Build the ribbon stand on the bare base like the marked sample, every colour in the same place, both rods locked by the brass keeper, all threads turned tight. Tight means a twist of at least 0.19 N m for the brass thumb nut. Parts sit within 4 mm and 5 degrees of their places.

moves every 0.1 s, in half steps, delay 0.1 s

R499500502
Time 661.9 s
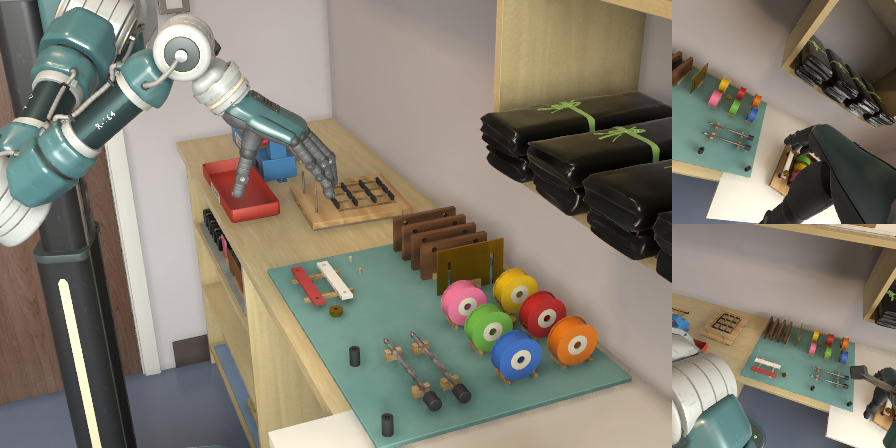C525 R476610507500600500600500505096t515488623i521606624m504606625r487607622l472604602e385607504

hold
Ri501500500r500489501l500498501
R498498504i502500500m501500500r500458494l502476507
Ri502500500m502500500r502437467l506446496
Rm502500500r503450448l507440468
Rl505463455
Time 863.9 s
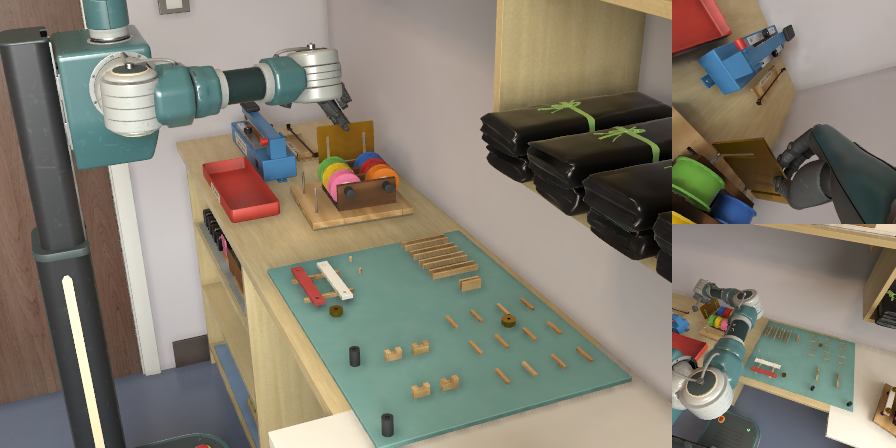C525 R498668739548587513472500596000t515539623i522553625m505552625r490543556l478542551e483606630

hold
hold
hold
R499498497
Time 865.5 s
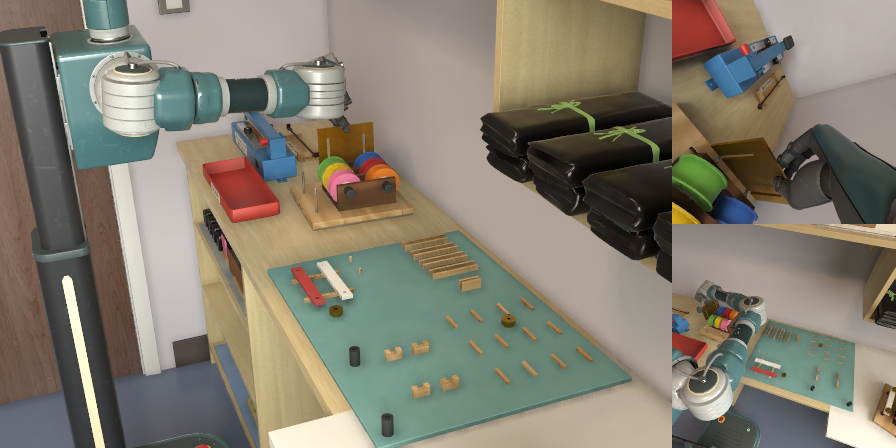C525 R498669739545587520467496594000t514539623i523553625m505552625r490543556l478542551e485613626

R498508499e496522503
R496508498
R496508498
R498506499
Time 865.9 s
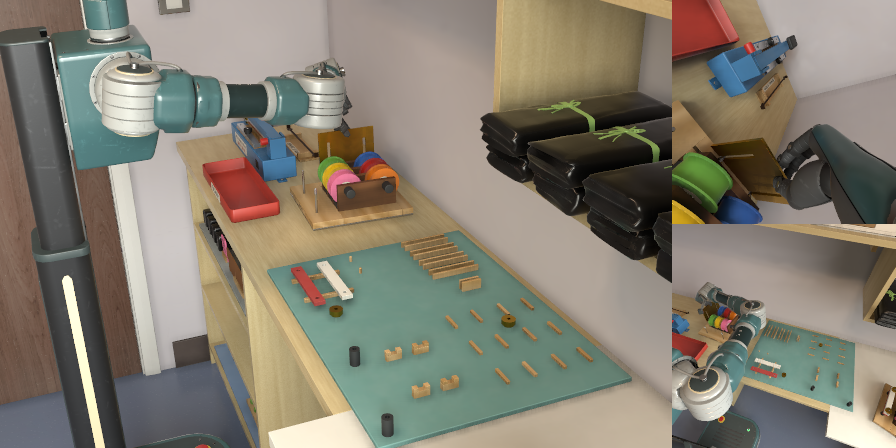C525 R498672739545587520466496594000t514539623i523553625m505552625r490543556l478542551e484617626

R496508500e495518502
R496508500
R496510498
R498508499
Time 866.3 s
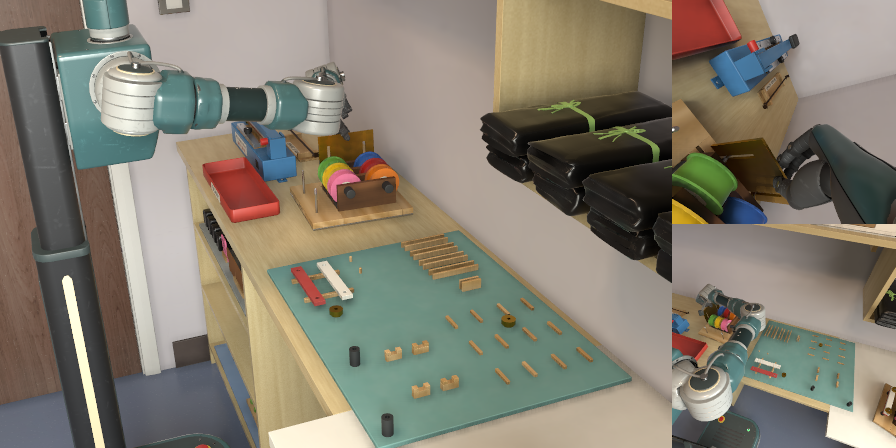C525 R498674739545587520466496594000t514539623i523553625m505552625r490543556l478542551e484619626

R496508498
R496508498e496516500
R496508498t499519493e496516500
R498508499e496510503
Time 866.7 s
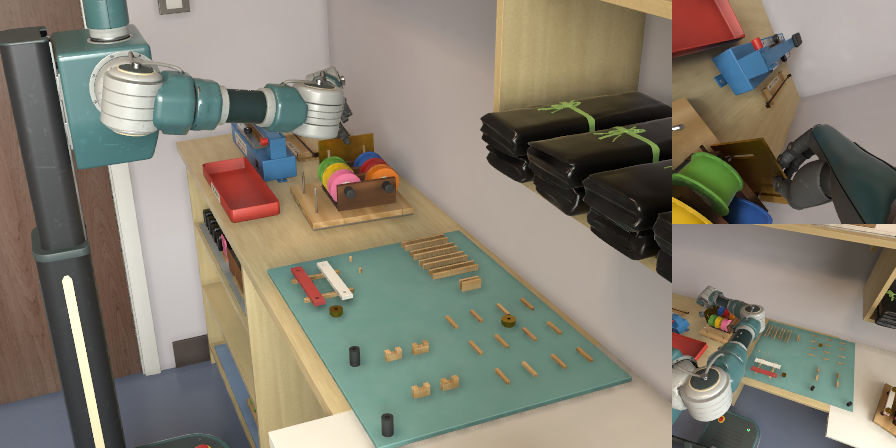C525 R498677739545587520466496594000t514539623i523553625m505552625r490543556l478542551e483622626

R498508499e497506501
R498508499e496506503
R498508499e496506503
R496508498e498504504
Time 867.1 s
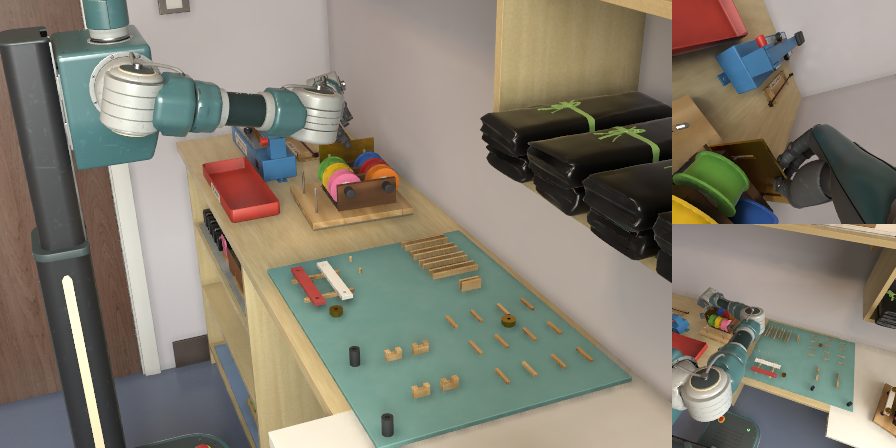C525 R499679739545587520466497594000t514539624i522553625m505553625r490543556l478542551e482624627

R496508498
R496504500
hold
hold
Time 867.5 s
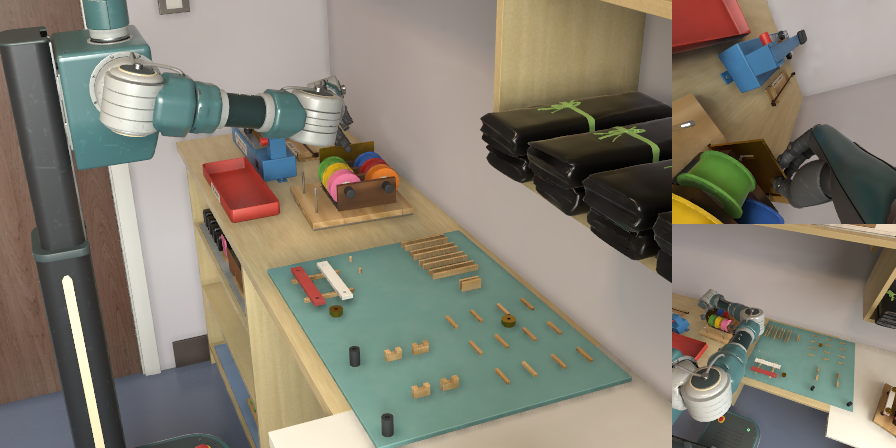C525 R498682739545587520466496594000t514539624i522553625m505553625r490543556l478542551e482624627

hold
R498498499502500501500
R499498497502502501500
R497500496502502501500
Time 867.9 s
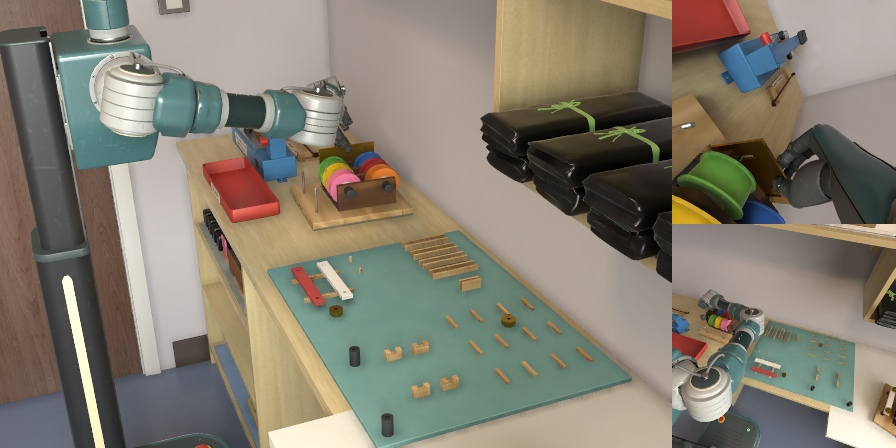C525 R498682739545587520466496594000t514539624i523553625m505553625r490543556l478542551e482625627

R497500496502502501500
R496502498502502501500
R498502499
R498502499
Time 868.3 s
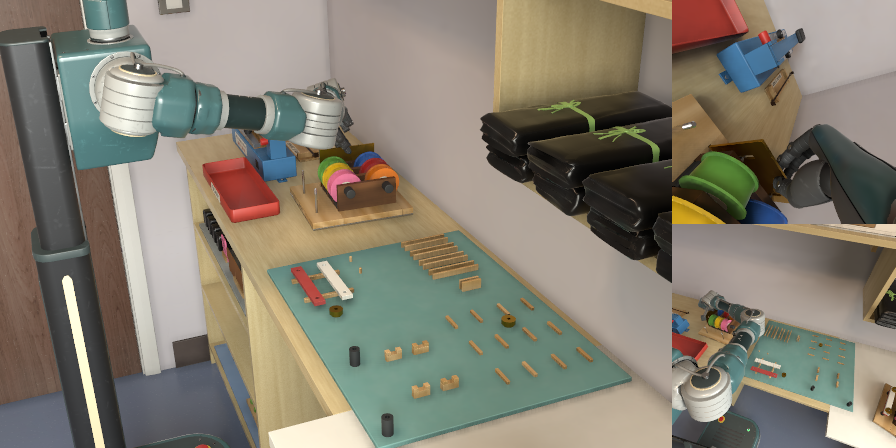C525 R498683739545587520467495594000t514539624i522553625m505553625r490543556l478542551e482626626

R496502498
R496504498
R496506498
R498508499
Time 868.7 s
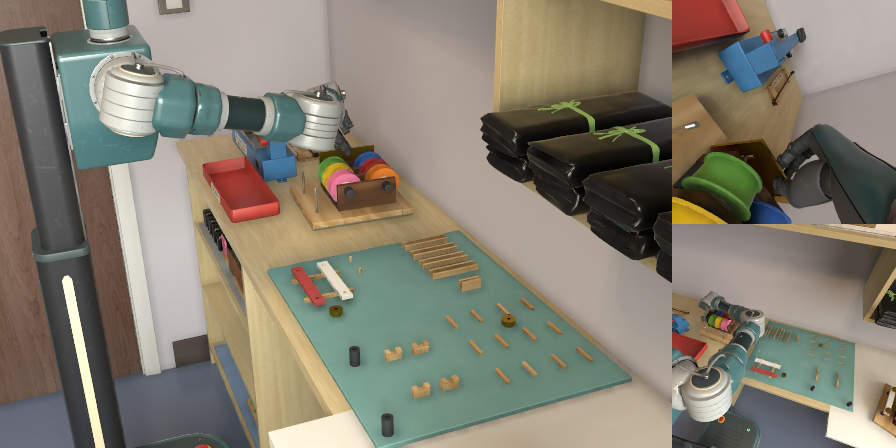C525 R498684738545587520468494594000t514539624i522553625m505553625r490543556l478542551e482627626

R498508499
R496508498
R496506498
hold
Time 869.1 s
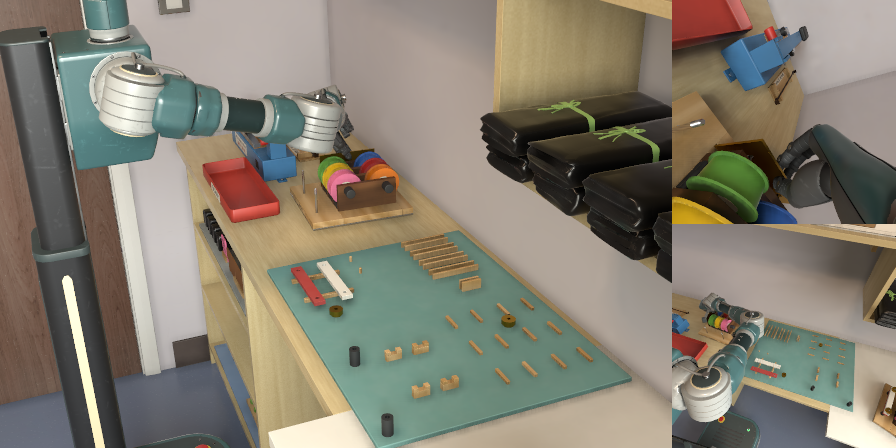C525 R498686739545587521468494594000t514539624i522553625m505553625r490543556l478542551e481628626

hold
R498498499
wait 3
R498500499t500514495i499491497m501493497
Rt500504499i500497499m500498499
Rt500499500i500501500m499500500
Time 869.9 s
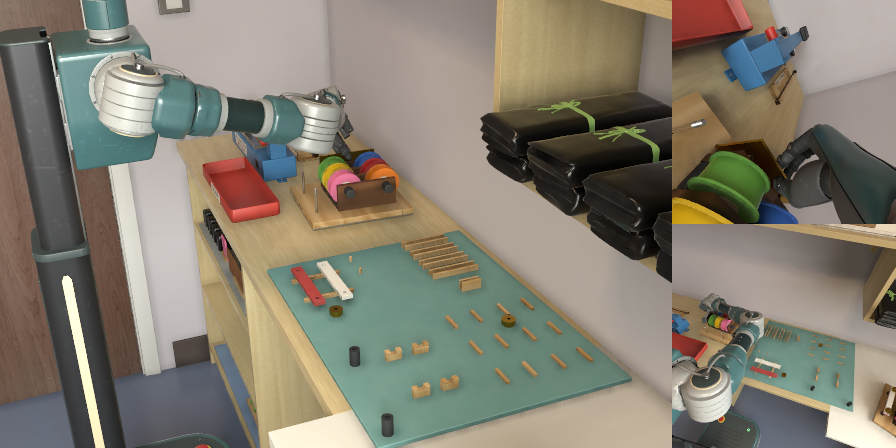C525 R498686739545587521467494594000t514539624i523553626m506553625r490543556l478542551e481628626

Rt500499500i499502500m499501500
Rt500498500i499502500m500502500
Rt500498500i499502500m500503500
Rt500495500i500506500m500507500r500499502l500499501
Rt500494500i501505500m501506500r500500504l500499503
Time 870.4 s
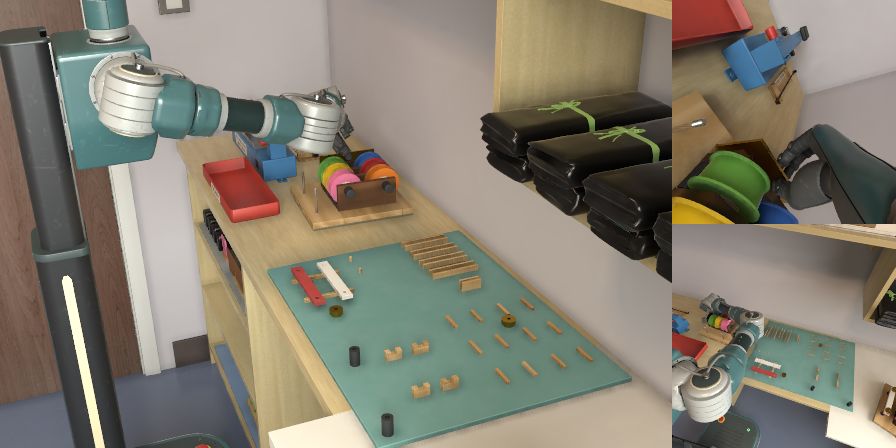C525 R499687738545587520468494594004t514536624i522556626m505555626r490543556l478542551e481628626

Rt501493500i501504500r500499503l500499503
Ri501502500r500498506l501499505
R498494499t502495501l500499503
R499478497t502495501r500499505l500500503
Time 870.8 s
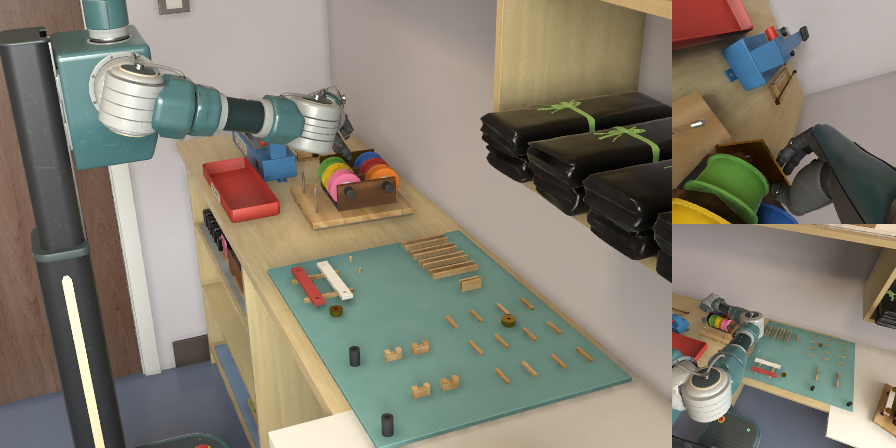C525 R498687739545587521467494594013t514532623i523561626m506561626r490541561l478540555e481628627

R501464489t502491501i500504500m501504500r500500502l500500502
R507464463499498502500t500493500i500507500m501507500r500500502
R516474437497496505500t499497500l501500501
R526490412496494504500t499501500l501500501
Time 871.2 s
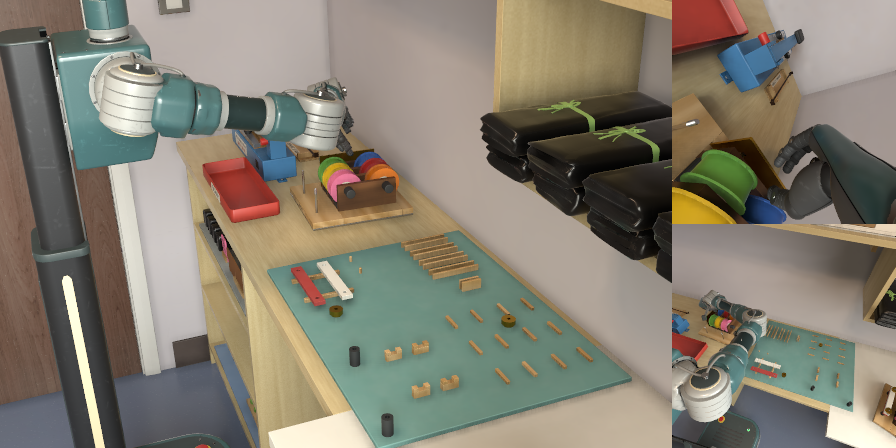C525 R499681735544587520467495594025t516524624i523565626m506565626r490540565l478540558e484625623

R528500400496492504500e530492410
R529504398495492506500e524490409
R529506398494494508500e518492412
R527508399494494508500e511494412
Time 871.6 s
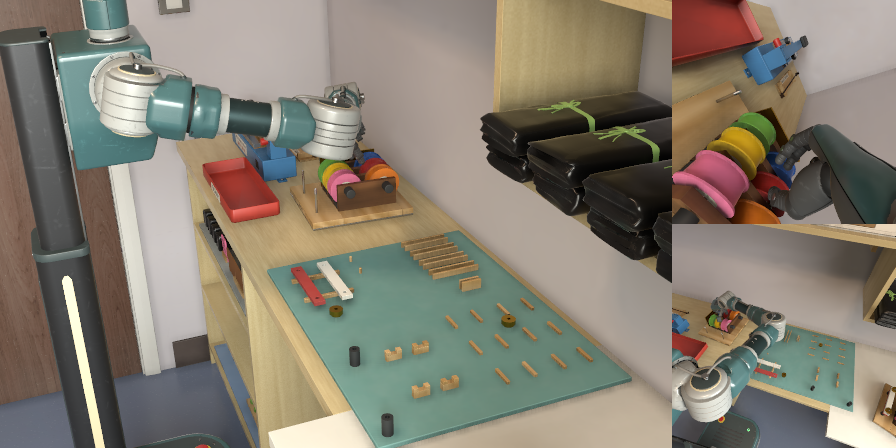C525 R506680715540590520463496593028t515525624i523568626m507568626r490540566l479540559e490623604

R525508398495492506500
R523506397495492506500
R518506397495494506500
R511506398495494506500
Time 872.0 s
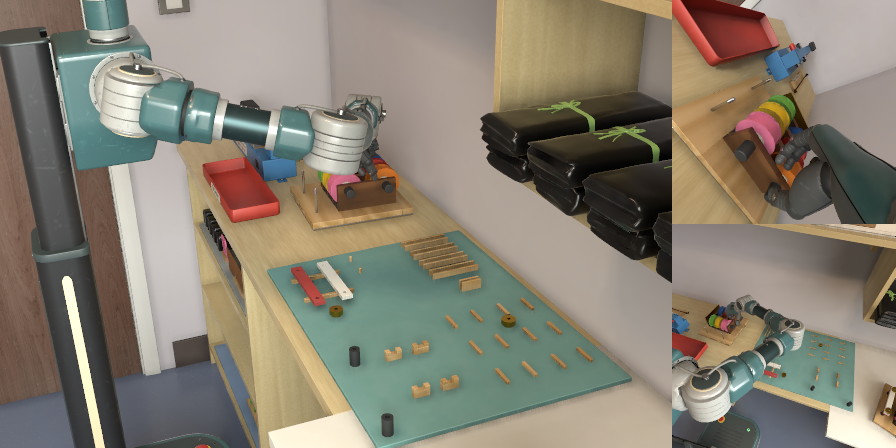C525 R511681695535592519458497591028t515525624i523568626m507568626r490540566l479540559e492623584

R505508397494492508500
R499508396494492508500e482494421
R495506394493492505500
R490506396493494505500
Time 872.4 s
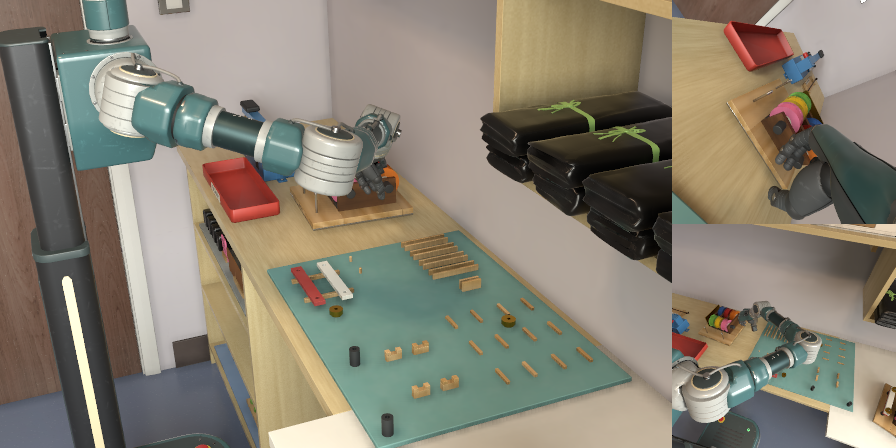C525 R513683672529594517454498589028t515525624i523568626m507568626r490540566l479540559e489623565

R485506396494494508500
R484508398494492508500
R484506398495492506500
R484508398495492506500e463486436
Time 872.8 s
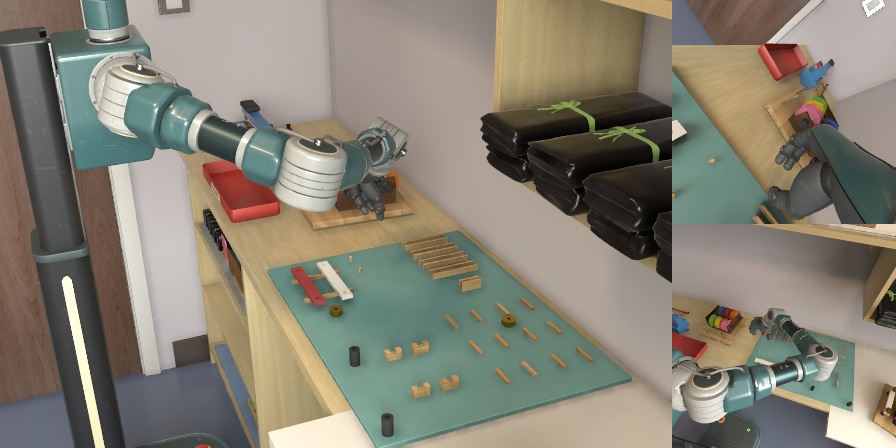C525 R511685646523596514449500586028t515525624i523568626m507568626r490540566l479540559e482621548

R484506398494492508500e461484440
R484506398494494508500e459484443
R484508398494494508500
R485508396495492506500
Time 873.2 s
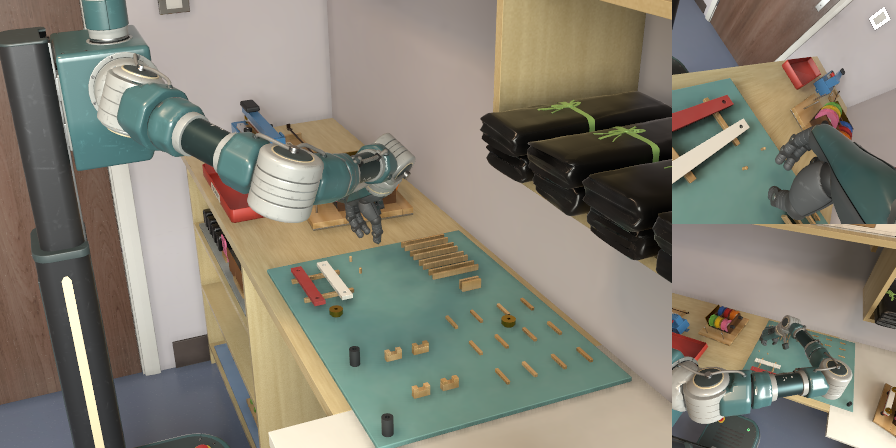C525 R508686623518598511444500583028t515525624i523568626m507568626r490540566l479540559e473618534

R485506396495492506500
R483506397492492507500
R484508398492492507500
R484508398495494506500
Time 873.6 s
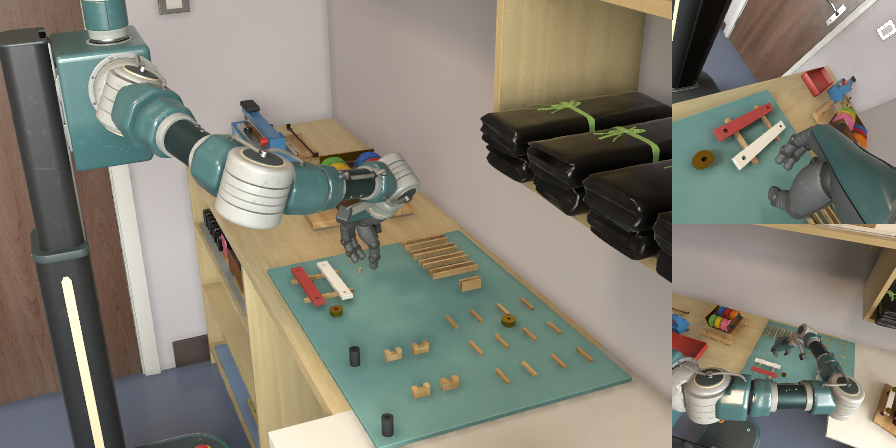C525 R505688602513599509440501580028t515525624i523568626m507568626r490540566l479540559e463615523

R485506396495494506500
R485506396495492506500
R484508398494492508500
R484508398494494508500
